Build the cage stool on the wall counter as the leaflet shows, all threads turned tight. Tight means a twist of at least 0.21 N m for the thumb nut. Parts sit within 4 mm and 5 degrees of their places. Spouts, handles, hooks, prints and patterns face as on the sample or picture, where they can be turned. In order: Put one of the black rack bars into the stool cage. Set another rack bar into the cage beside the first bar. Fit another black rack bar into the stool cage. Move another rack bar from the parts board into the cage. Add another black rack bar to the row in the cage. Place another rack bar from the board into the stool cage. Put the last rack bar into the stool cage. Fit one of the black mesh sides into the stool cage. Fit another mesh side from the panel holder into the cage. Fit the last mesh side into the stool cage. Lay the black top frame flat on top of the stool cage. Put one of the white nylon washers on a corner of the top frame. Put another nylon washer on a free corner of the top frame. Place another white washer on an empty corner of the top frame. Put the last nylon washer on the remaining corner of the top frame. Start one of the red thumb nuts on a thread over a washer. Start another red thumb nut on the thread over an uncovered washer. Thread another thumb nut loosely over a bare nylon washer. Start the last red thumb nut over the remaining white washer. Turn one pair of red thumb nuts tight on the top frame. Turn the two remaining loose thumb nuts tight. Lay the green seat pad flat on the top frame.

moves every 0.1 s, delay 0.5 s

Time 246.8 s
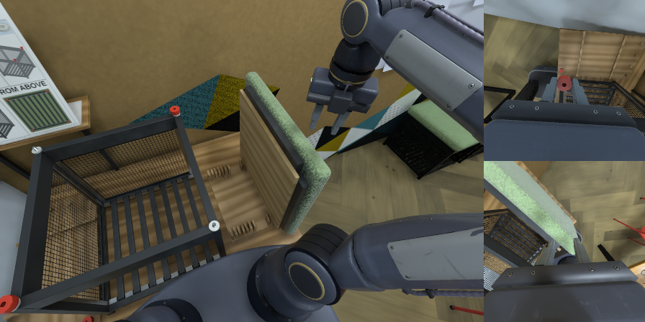C554 R546591340499600503595502469036e578538267 L352617243500600501463499593029e420534219

L547498533e499503494
L547499533e497501500
L548500533e495500504
L550501532e493498507
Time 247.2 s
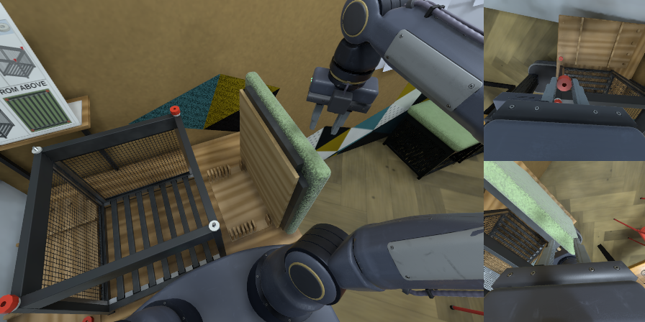C554 R546591340499600503595502469036e578538267 L369606254500600500463500593029e425538202

L550502529e492497510
L551502527
L552502525
L553502524
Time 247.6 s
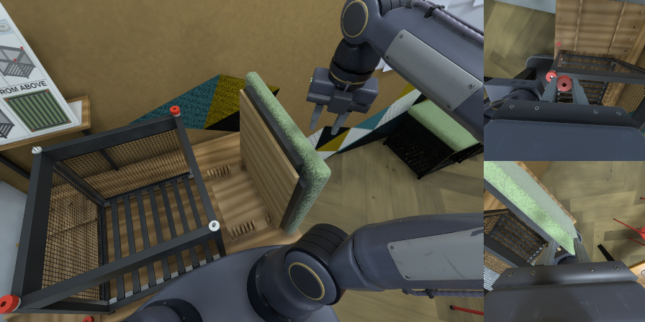C554 R546591340499600503595502469036e578538267 L389605267499600500463500593029e425540198

L554503522
L556503520
L555503516
L556504514
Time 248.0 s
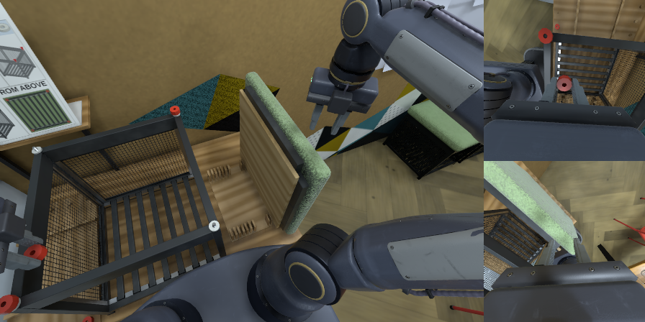C554 R546591340499600503595502469036e578538267 L410606279499600500463500593029e422539201

L556504511
L557504509
L557505506
L556506505
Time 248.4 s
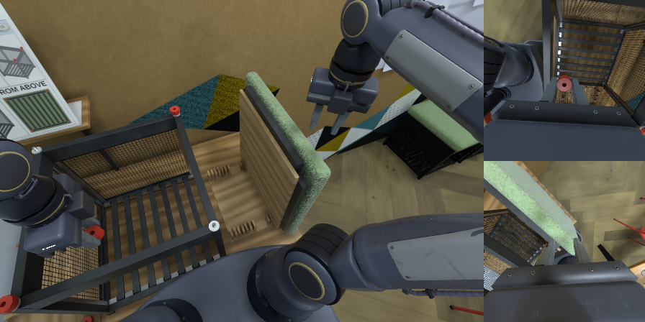C554 R546591340499600503595502469036e578538267 L432607287499600500463499593029e419536210

L551507504
L543509504
L535509504
L526507504
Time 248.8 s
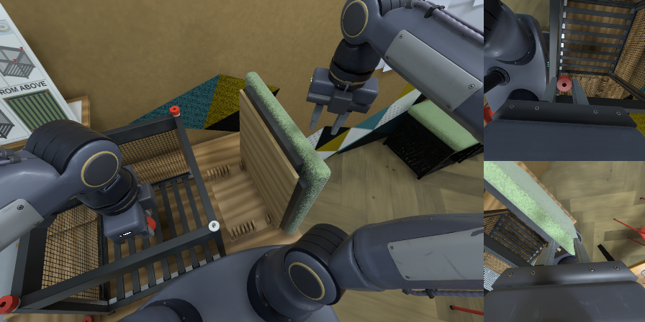C554 R546591340499600503595502469036e578538267 L456608292499600500463499593029e417533224

L514506502
L505505500
L500504499
L499502499
